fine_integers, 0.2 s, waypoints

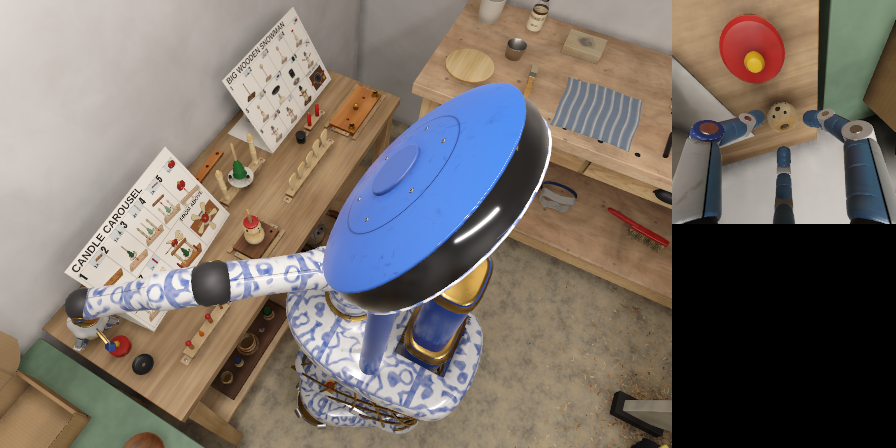R 635 415 60, 36 10 -93, 64 70 33, 51, tips 0 -34 147, 29 17 146, -29 17 147. Base. Camera -130 453 1281, 25 -45 -86, -87 -48 0
63464,41545,6034,10605,26086,3413,5113,0,-3376,14682,2865,1659,14608,-2944,1666,14667,0,0,0

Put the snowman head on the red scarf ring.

64102,41454,4801,10609,26088,3415,5156,0,-3372,14684,2892,1679,14616,-2974,1676,14674,4,-7,0
